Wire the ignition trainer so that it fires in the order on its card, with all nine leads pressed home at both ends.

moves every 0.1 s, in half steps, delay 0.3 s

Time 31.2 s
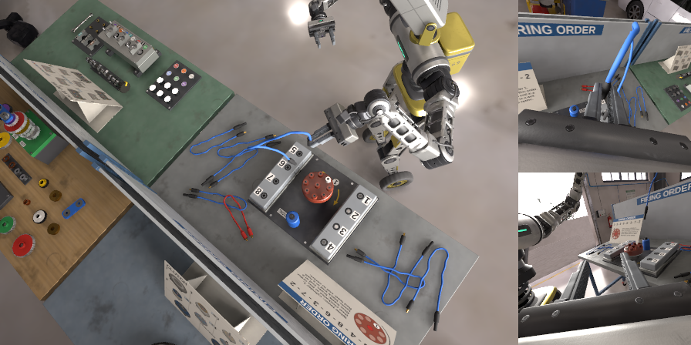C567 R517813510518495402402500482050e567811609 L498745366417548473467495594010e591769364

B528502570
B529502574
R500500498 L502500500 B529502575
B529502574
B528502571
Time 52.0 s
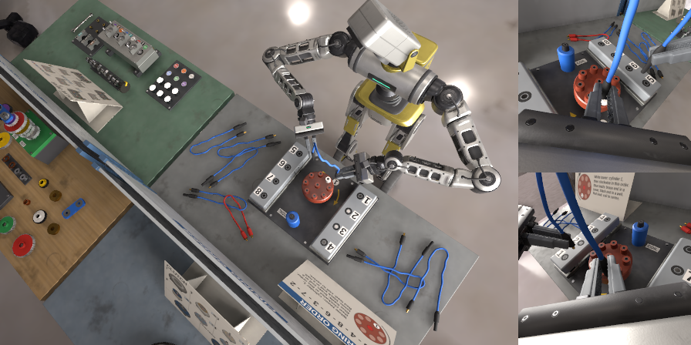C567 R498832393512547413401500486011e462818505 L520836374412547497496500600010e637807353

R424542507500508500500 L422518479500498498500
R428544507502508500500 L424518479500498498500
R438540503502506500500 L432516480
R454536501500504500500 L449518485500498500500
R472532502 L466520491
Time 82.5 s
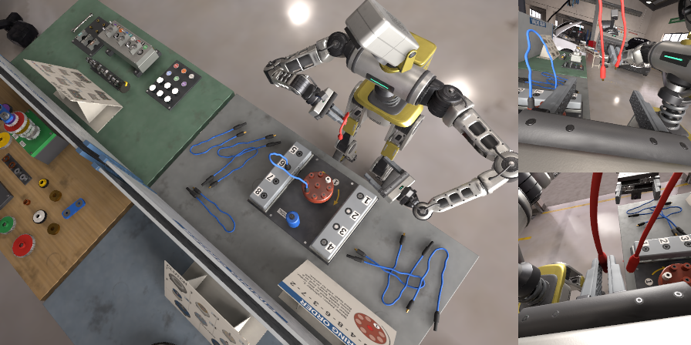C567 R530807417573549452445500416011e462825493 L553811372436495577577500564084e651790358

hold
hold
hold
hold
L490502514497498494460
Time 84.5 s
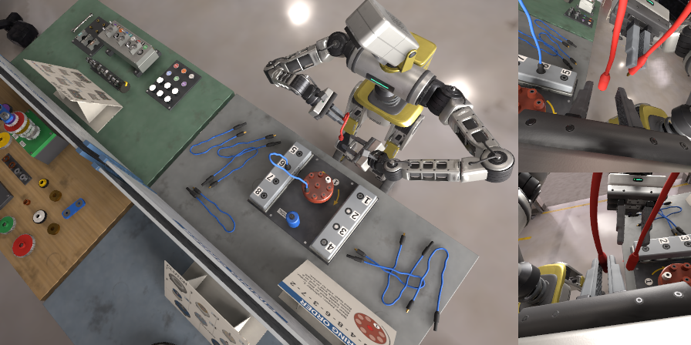C567 R530807417573549452445500416011e462825493 L531814400439537570568479570036e633773354

L482510517502498502500
L479512523
L479512523502500500500
L481510521502500500500
L484508517
L492504511
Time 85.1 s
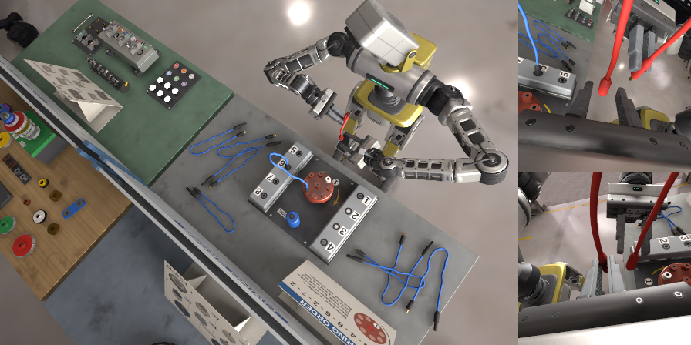C567 R530807417573549452445500416011e462825493 L527816404438536570568478570036e630774352

L499502504500500500464
hold
hold
hold
R498502498500502500500 L500500498500498500500
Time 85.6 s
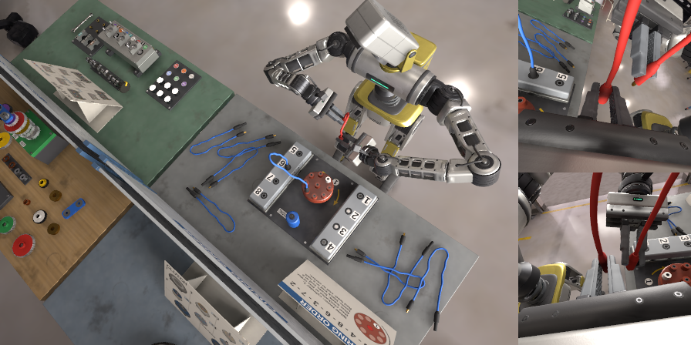C567 R530807417573549452445500416011e462825493 L525817407439536570568477570016e625775351

R488510490500508502500 L496508486496490501500
R477518479502518502500 L494516475494482503500
R460530466502530502500 L492524461492472503500
R447542457503540504500 L492530449488464502500
R440550452502546502500 L491532441486458500500
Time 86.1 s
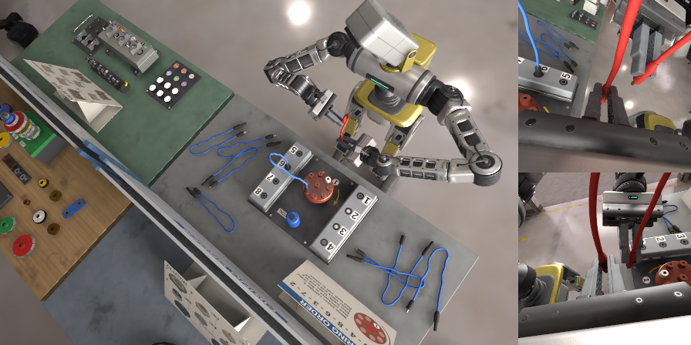C567 R528809415570550449442500419011e462825494 L524818405435537567564479574011e626775351

R438554449502550500500 L490536437486456500500
R438560449500550498500 L490538435486456500500
R440562450495550497500 L492536436486456498500
R445556458496546499500 L493532442487458496500e486492498
R451548467496542501500 L494528448489462496500e481498497
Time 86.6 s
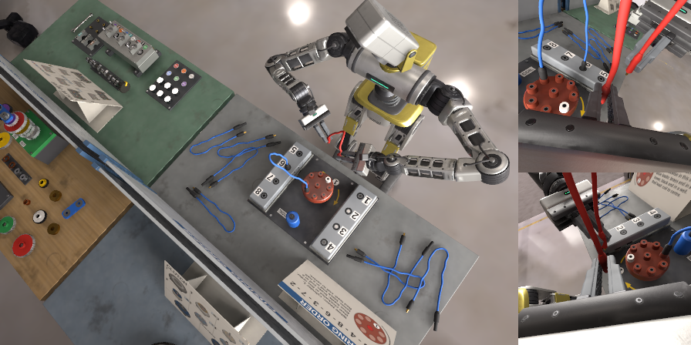C567 R513822403544552427414501449011e464827501 L522827389415541534533489594011e631775352

R460534476498532500500 L498524460491472497500
R469522484498522502500 L498516474493482497500
R483510493500512502500 L500508486498490498500
R496504499500504500500
R500500500
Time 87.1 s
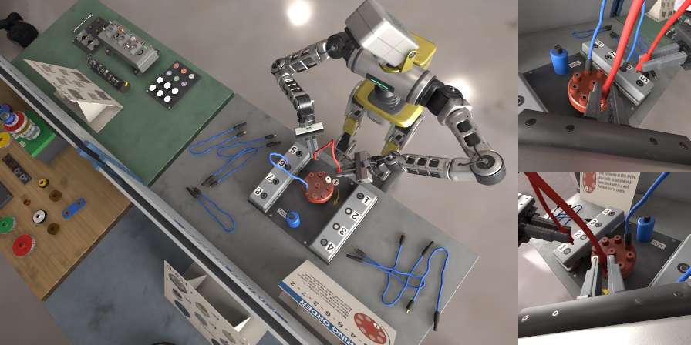C567 R500834394517550415402501481011e469835503 L520835376411545502501499600011e628775352

hold
hold
hold
hold
hold
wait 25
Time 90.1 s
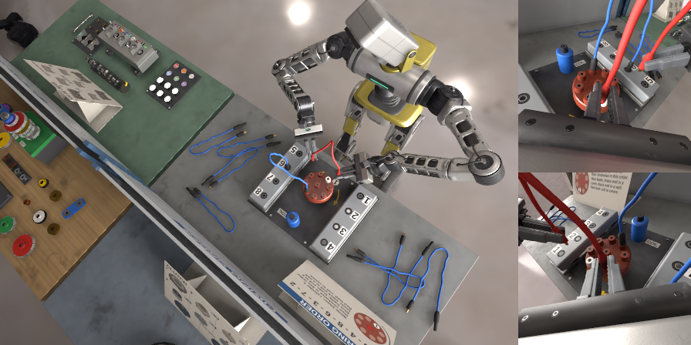C567 R498836393512549414401500486011e470837503 L520836374411546497497500600011e627774352

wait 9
L498500498
R501502494 L486502490
R504504485 L470504478
R504508475500502498500 L454508464
R506510471 L442512454
R505512465500502500500 L433514447500498500500
R504514461 L427512444
R506516457498502500500 L425512445
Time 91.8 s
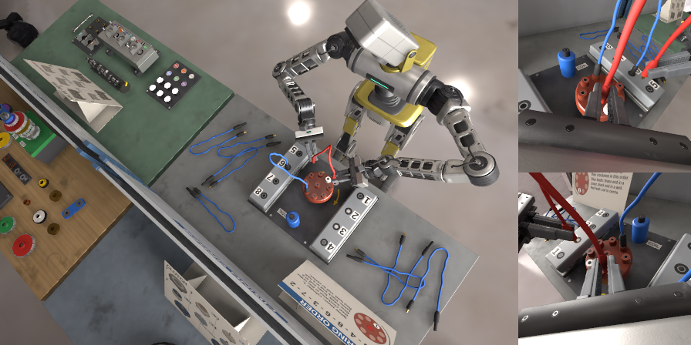C567 R499837390512549414401501487011e471838499 L514837370411546498497500600011e622775351

R505516455 L425512445
R506516459498500502500 L423512445
R505514463 L423510445498498500500
R506512471496500501500 L427508448
R505512479496500499500 L436506453500498500500
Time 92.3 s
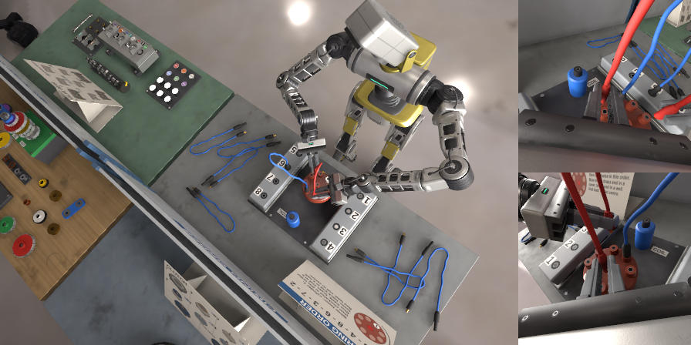C567 R500841378511549413401500488011e474843489 L494840355411546497496499600011e605780350

R504516489 L450508461
R502518498 L463514471
R502516500 L480520485
R500514500 L493524495
L500516498
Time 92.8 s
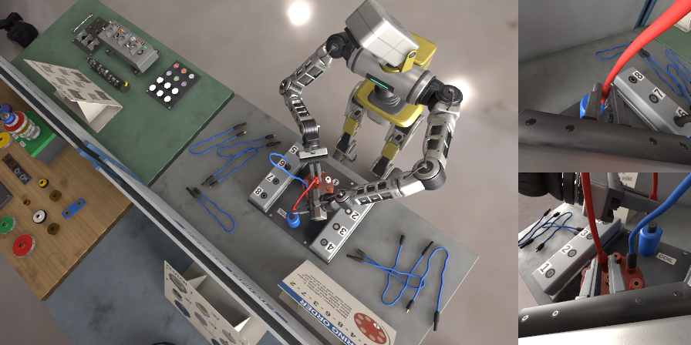C567 R501845371511547412401500488013e477845484 L475843341411546496496500600011e588786354

hold
hold
hold
hold
R502504502 L500504500500500502500
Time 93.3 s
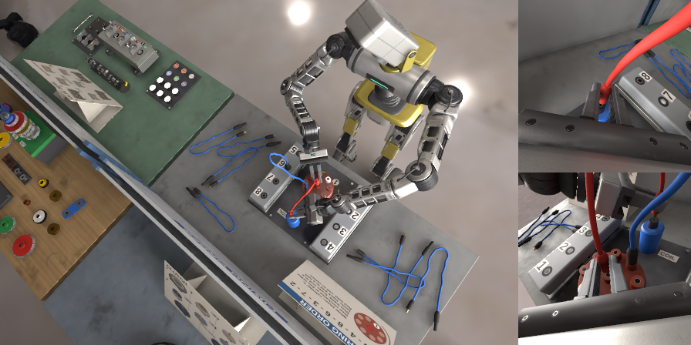C567 R502848371511547412401500488015e478846485 L473847339411546496495500600015e585791354

R502510502498500500500 L500508500
R502514502 L502512498498500502500
R500514500 L500512500
R498512500 L500514500
R500512500 L500514498
R500516500 L500516498
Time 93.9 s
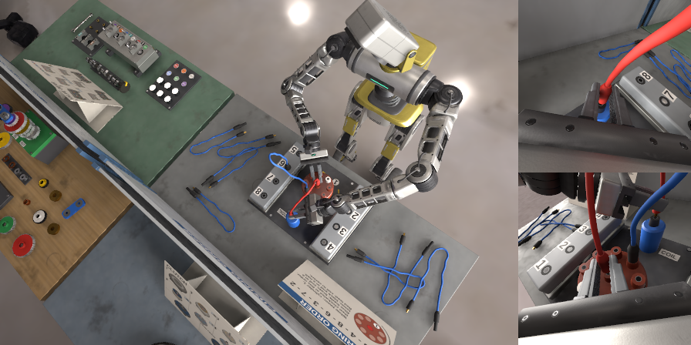C567 R502849371511546412401500488016e479847486 L473849339411545496495500600016e586794354

R500520500 L500520498
R500522500 L500522498
R500526500 L500526498
R500530500 L500532498
R500534500 L498536498
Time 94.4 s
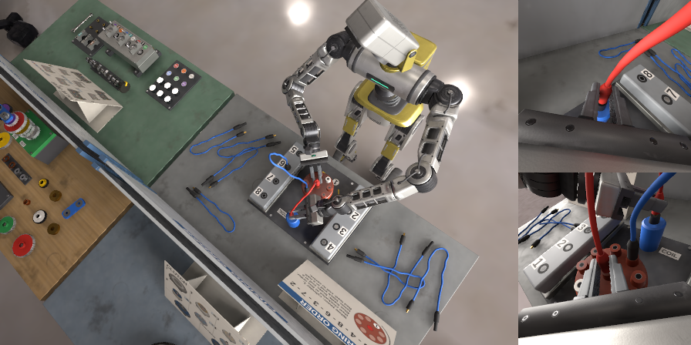C567 R502851371511545411401499488016e480848487 L473851339410544496496501600016e586797354

R500534498 L500534498
R500534498 L500536498
hold
hold
R500528498 L500530498
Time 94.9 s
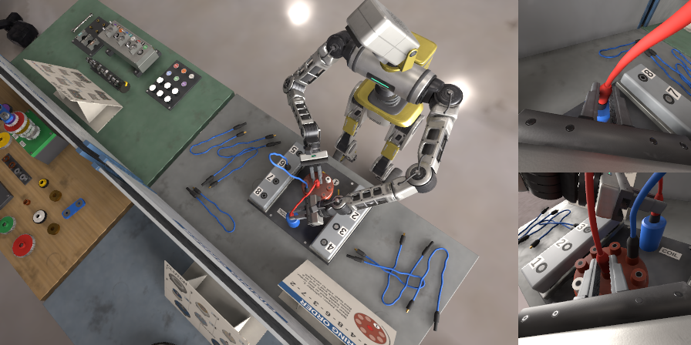C567 R502853371510543410401499488016e480849488 L473852339410543495495501600016e586800354

R500520498 L500522498
R500512498 L500514498
R500508500 L500508498
R500506500
hold
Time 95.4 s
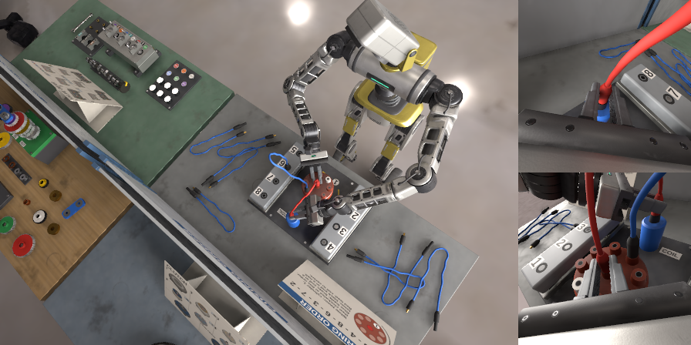C567 R502853371511544411401499488016e480849488 L473852339410543495495501600016e587800354

hold
R500500500500500500500 L500502500500500500500
hold
hold
hold
R500500500500500500511 L500502500500500500511
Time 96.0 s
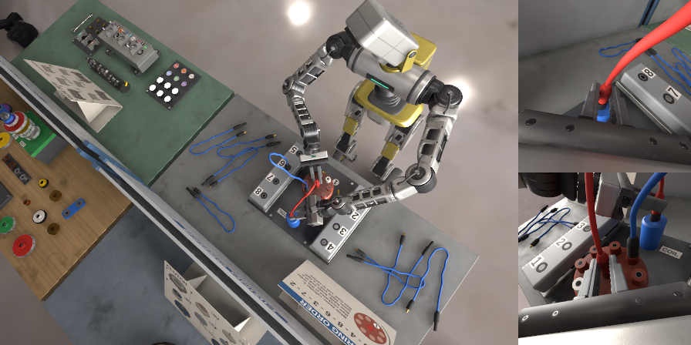C567 R502853371511545411401499488016e480848487 L473852339410544496496501600016e586798354

hold
hold
hold
R498500502 L504496499
R498496512502500500500 L520492499502498498500
R497490523 L534486499
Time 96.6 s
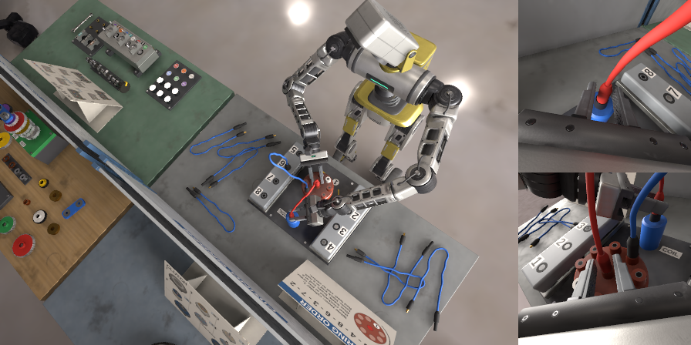C567 R502853371511545411401500488027e480848487 L473852339410544496496501600027e587799354

R498486527 L542480500502494500503
R496484529502500498524 L548480495504486497500
R494480529502498498500 L555482488509472495500
R495476531499494496500 L560486483514460496500
R493468533499488494500 L567488478517452495500
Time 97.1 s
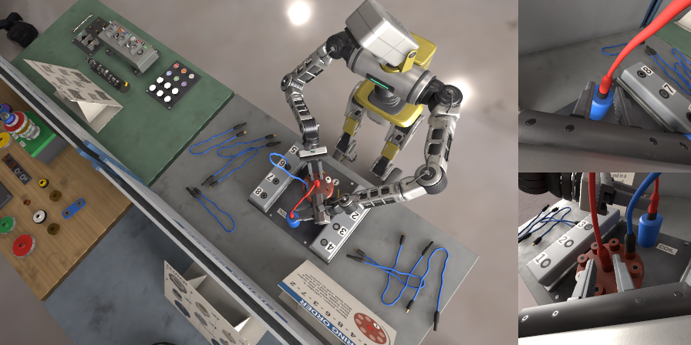C567 R501850376511546412401500488031e479847491 L481849339411545493491499600030e593793352

R489462536499484490500 L571490475519448495500e531458501
R486456541500480488500 L571490475518446497500e544492493
R485450547500476488500 L571492477518446499500e547514491
R485450551496476488500 L571492475520446501500e542510494
R486454555492476489500 L571490475520446501500
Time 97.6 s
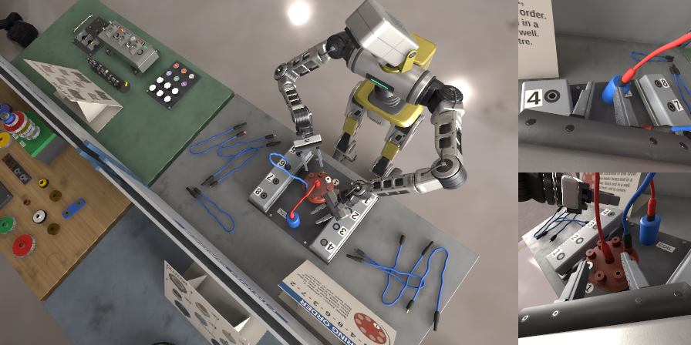C567 R499842386523545414403507478051e472840499 L499845333422551464451486586030e602778351

R487454559486474490500 L569488473518446501500
R489460562484474490500 L569488471520446501500
R489462562480474491500 L568490469520446501500
R491464564476474491500 L566490468521446503500
R492468568474472492500 L564490466523446505500
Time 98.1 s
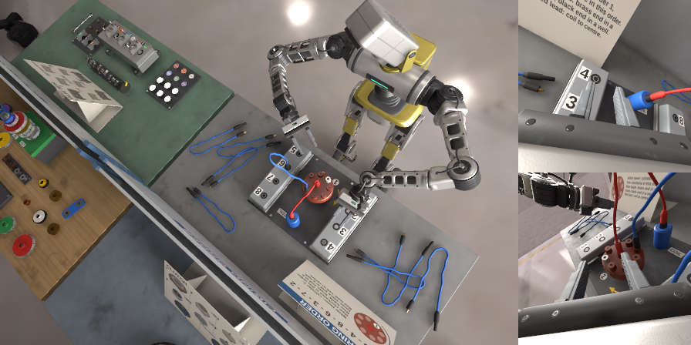C567 R495828401546536419411513455051e466827514 L519842327447560440416473547030e612779350

R492468570474472490500 L564488466523448505500
R492468568474474488500e530528522 L562488468521448507500
R493472564474474488500e528532512 L562490466522448509500
R494478555478476489500 L560490467522448511500
R497484545484482490500 L557490465522448513500
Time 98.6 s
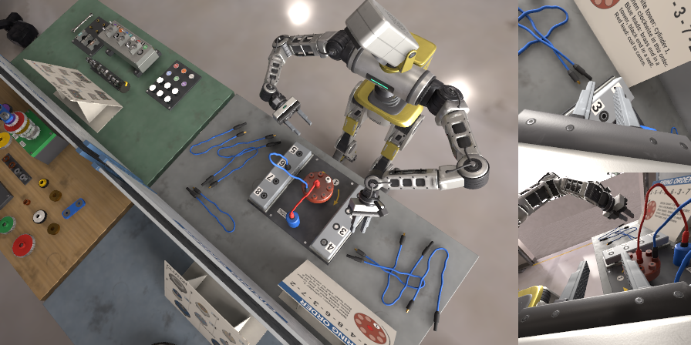C567 R492818420567513427426507433051e472827527 L537839318477572435407465494030e618777350

R499488533489486492500 L555490465520450515500
R499492522493490495500 L555488465519450517500e525498504
L555488463517450520500e529498506
L553488464515452522500e529506504
L553488462514452524500e531506505
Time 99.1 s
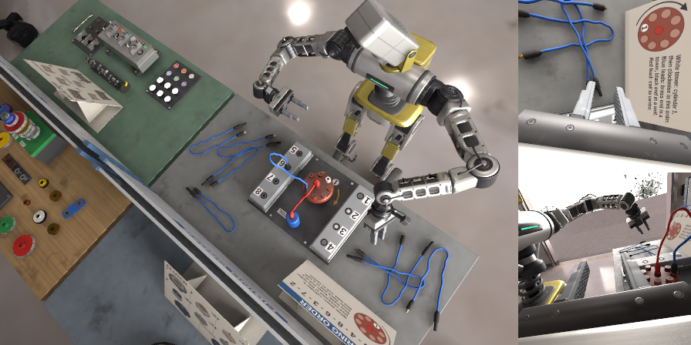C567 R490813432579495439439500421051e477832530 L554836309497584445428461443030e624777351

L551488462510450525500
L549486462506450525500
L551486462502452526500
L551488462500454526500
R500500500 L543488465497458523500
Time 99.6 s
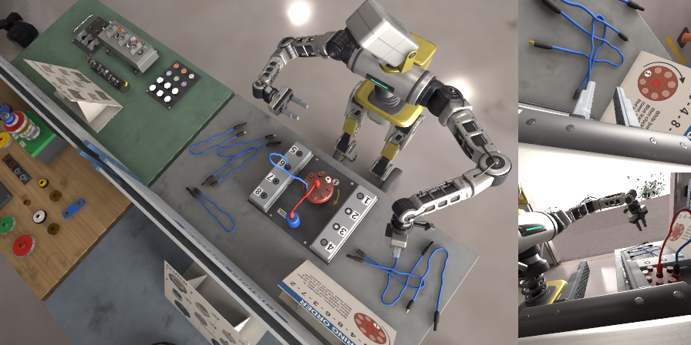C567 R491813433580495440440500420051e477833529 L567833299501590456468459415030e633778352

L530490473498468516500
L520494483498480510500
hold
L502500498
L500500500500500500500
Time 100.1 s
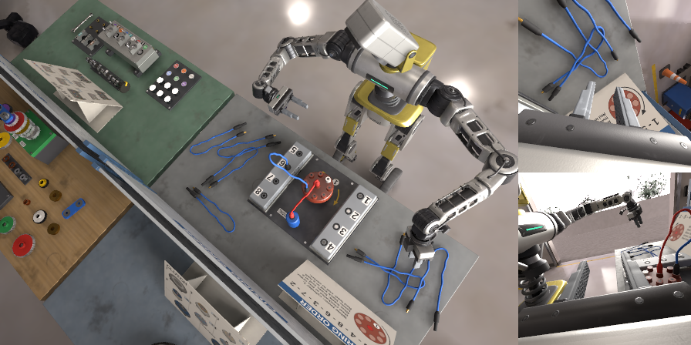C567 R491813433580495440440500420051e477833529 L579829289498590456516457411030e640781354

L500500500
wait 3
R502500502
hold
R500500500
hold
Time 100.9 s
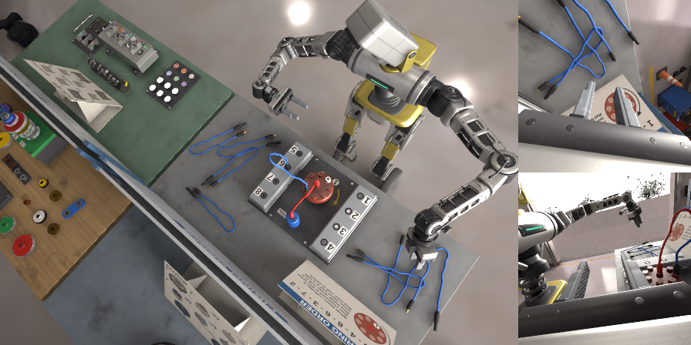C567 R490813433580495440440500420051e477833529 L580829289498590455518456412030e641781354

hold
B507500500
B521500500
B537500501
B547500501
B548500501
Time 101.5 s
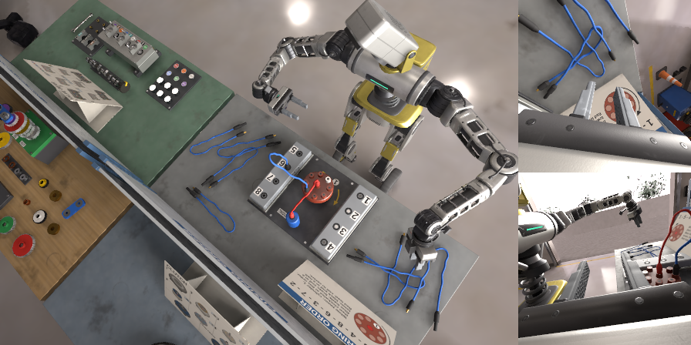C567 R490812432580495440440499420051e476833529 L579829288498589455518456412030e640781353

B541500500
B528500500
B511500500
hold
hold
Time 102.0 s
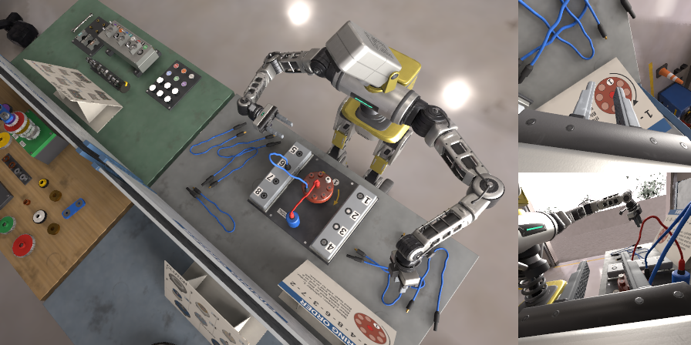C567 R474813413580495440440500420051e461833511 L564829269498590456518457412030e626781336

hold
hold
hold
hold
hold
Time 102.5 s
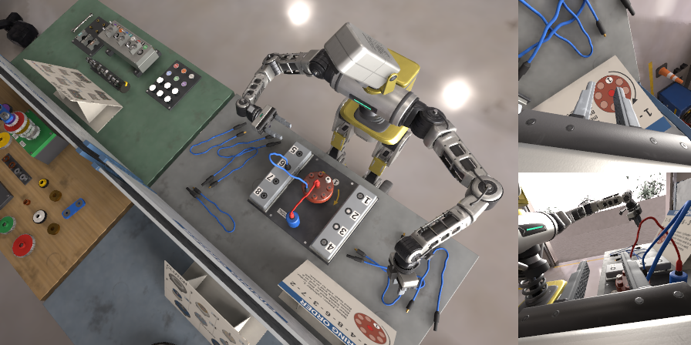C567 R474813413580495440440500420051e460833509 L564829268498590455518456412030e624781334

hold
R497500505 L510516497497494509500
R495498509 L519532491497488519500
R497498507 L530550485500484528500
L536564482507478535500
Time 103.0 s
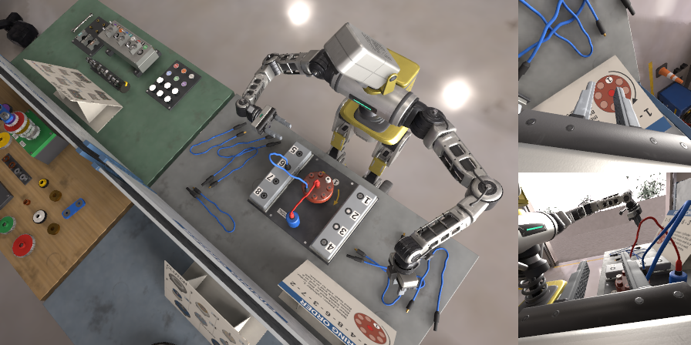C567 R473813413580495440440500420051e460833509 L564829268498589455519456412030e624781334

L539572480514472538500
L537574476518468540500
L536578472517464534500
L536582470514460528500
L534580473513458522500
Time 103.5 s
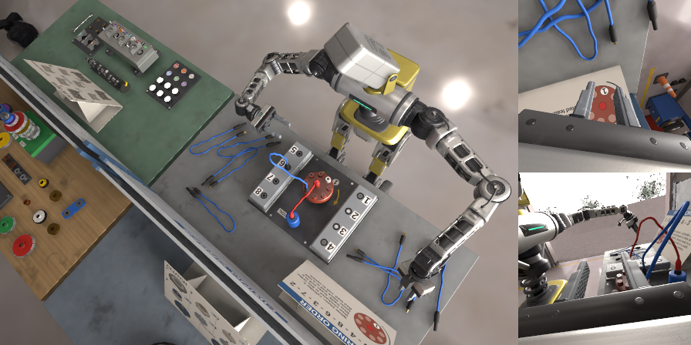C567 R473812414580495440440500420051e460832510 L573846264480589458549472417030e634789337

L529570475511462517500e482516491
L519552481508472513500e480510489
L514536488505482507500
L507518495503490504500
hold
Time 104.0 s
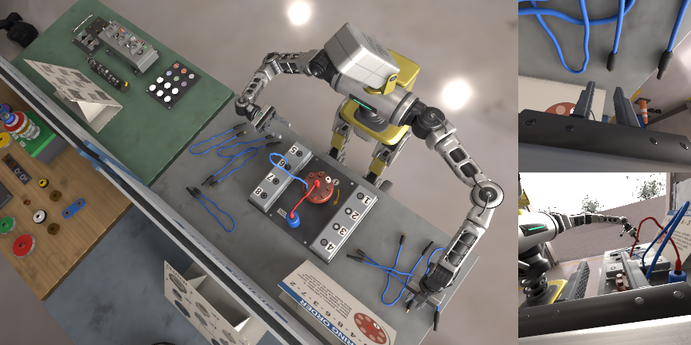C567 R473812414580495440440500420051e460832510 L582867256474588461579496439030e632795336

hold
hold
hold
L500520498503500495500
L500538498509500493500
L498540498511500494500
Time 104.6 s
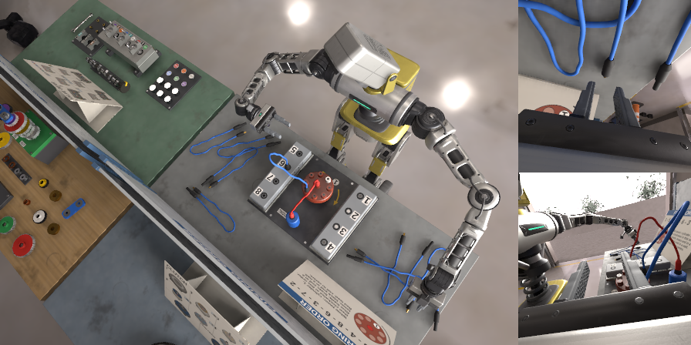C567 R473813414580495440440500420051e460832510 L583870255474589461583500445030e630796335

L498530498508500497500
L500518500504500497500
L502512500
L500510498
L498510500
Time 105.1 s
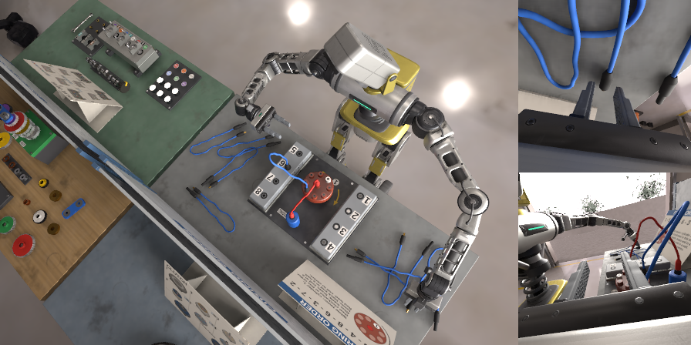C567 R473813414580495440440500420051e460832510 L583878255478592467583500445030e624800333

L500510500
L500510500
L500510500
L500508500
L500504500
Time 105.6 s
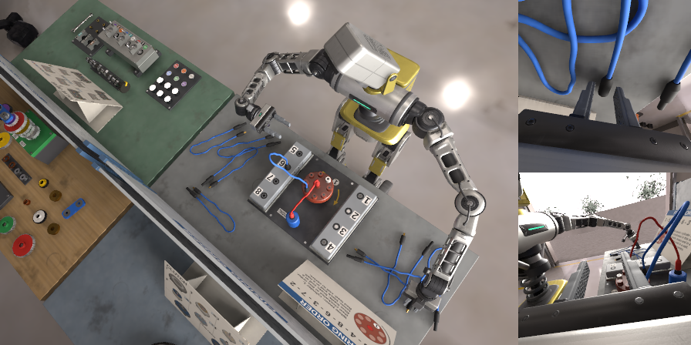C567 R473813414580495440440500420051e460832510 L583881254479592468583500445030e622802332

L500502500500500500470
hold
hold
hold
L500496500
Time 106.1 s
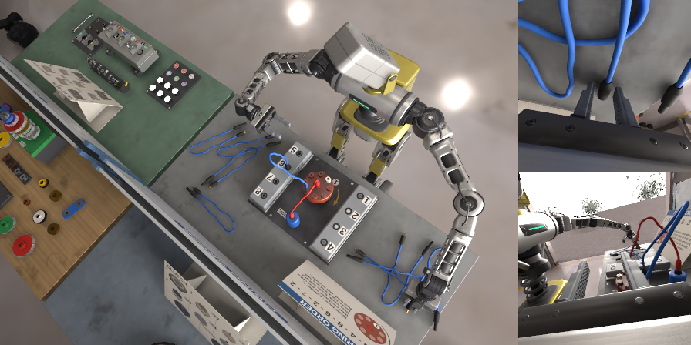C567 R473813414580495440440500420051e460832510 L583883254479592468583500445016e621802332

L500482500
L500464500
L500454500
L500450500
L500448502502504498500
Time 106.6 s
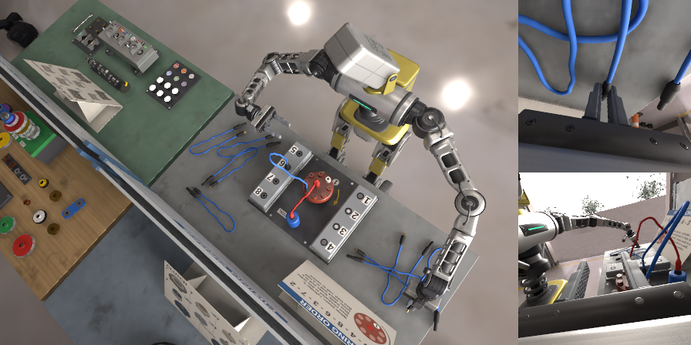C567 R473813414580495440440500420051e460832510 L583880254479592468583500445010e622802332

L501444506503512495500e510474502
L501434510505526491500e509470503
L502424516506540487500
L503416520507548483500
L505410521505552481500
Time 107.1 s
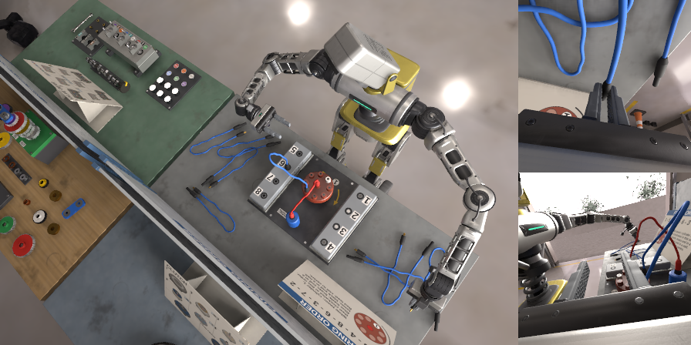C567 R473813414580495440440500420051e460832510 L583865255479593470579498439010e626796334

L505408521503554479500
L507410519503554479500
L505412519501552478500e486462498
L501414522499552478500
L498418527497554478500
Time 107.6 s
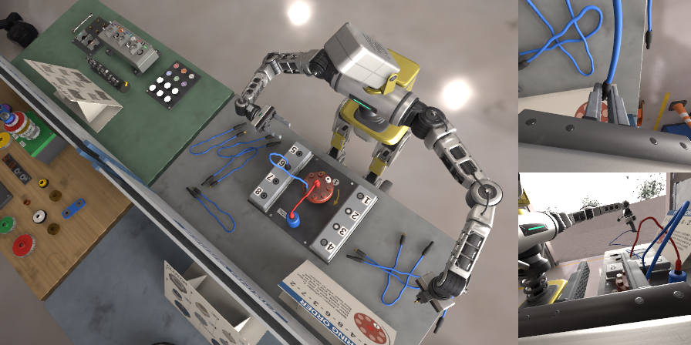C567 R473813414580495440440500420051e460832510 L584841261484597483541491409010e627788334

L496424529497554478500
L494428529497552478500
L491432532495552479500
L487438534493552479500
L485442535491552479500e505476509
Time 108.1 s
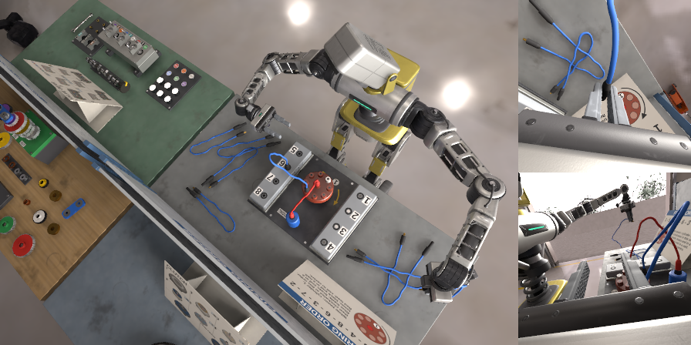C567 R473812414580495440440500420051e460832510 L584818268497599486489486402010e625779335

L481446537489552479500e510474513
L480448539487552482500
L476452540487552482500
L474456540485552484500
L470458543483552484500
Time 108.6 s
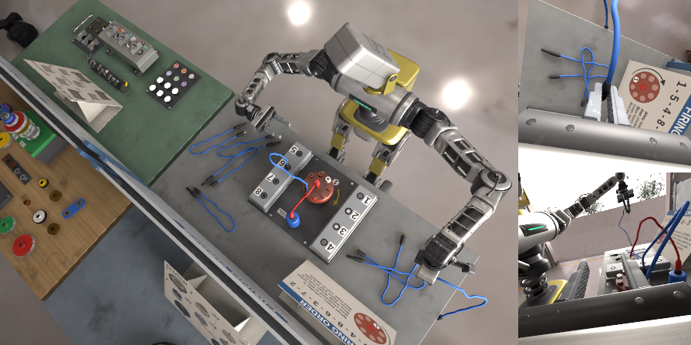C567 R473813414580495440440500420051e460832510 L580801278507597476440485422010e626773337

L470460543482552487500
L468460543480552489500
L466462544478550491500
L464460544477550493500
L464462544477552493500e518494513
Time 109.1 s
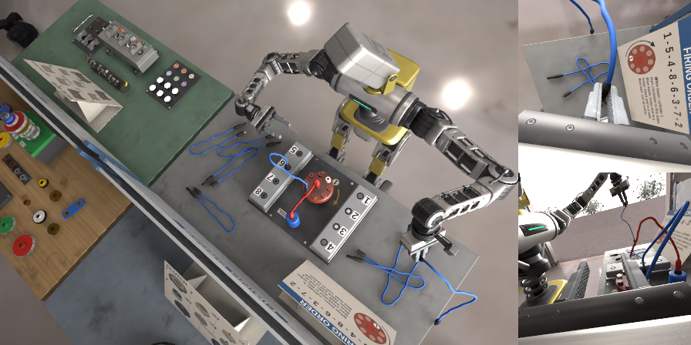C567 R473813414580495440440500420051e460832510 L572789290504590457408487464010e629770339

L466462544479550497500
L468464541480546499500
L473472532484536500500
L481482523490526501500
L492492511
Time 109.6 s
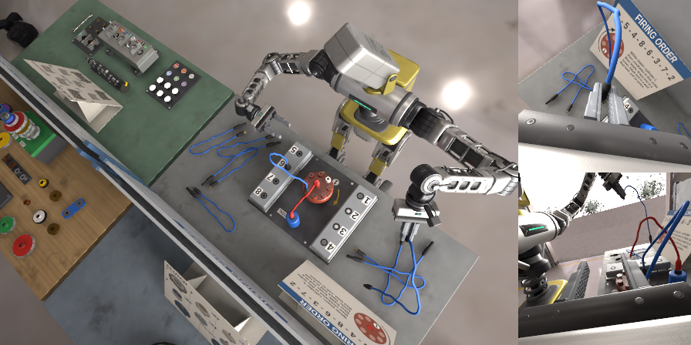C567 R473813414580495440440500420051e460832510 L563779302484579441401490514010e634769342

L498496502498504502500
hold
hold
hold
B494500500
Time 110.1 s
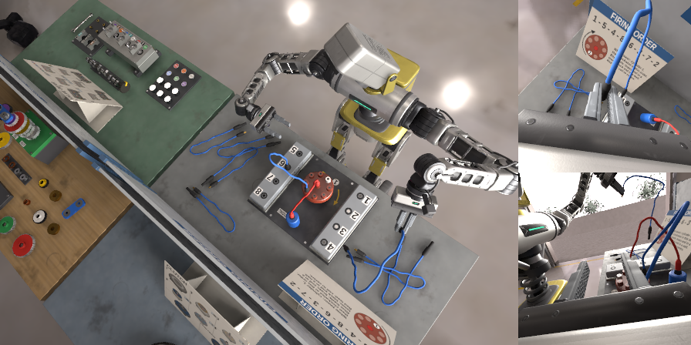C567 R473812414580495440440500420051e460832510 L559775306473575440405491531010e636770343

B480500500
B464500501
B454500501
L503496506498500500500 B451500501
B456500500
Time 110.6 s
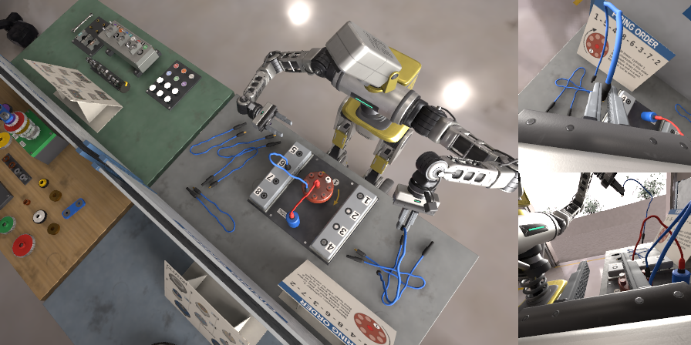C567 R476813417580495440440500420051e462832512 L562776310473575440405491530010e639770346

L498502498 B467500500
B484500500
hold
hold
hold
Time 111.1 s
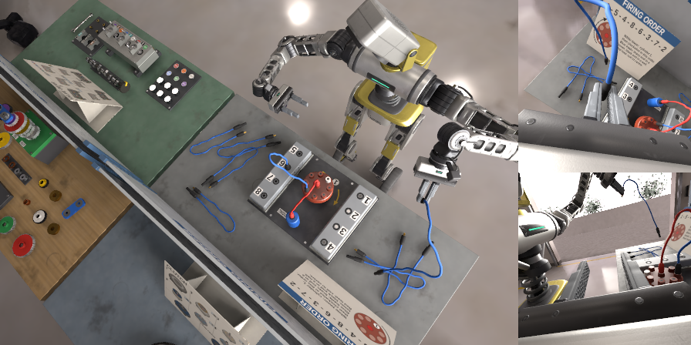C567 R492812436580495440440500420051e477832530 L578775329473575439405491530010e654770364

hold
hold
hold
hold
hold
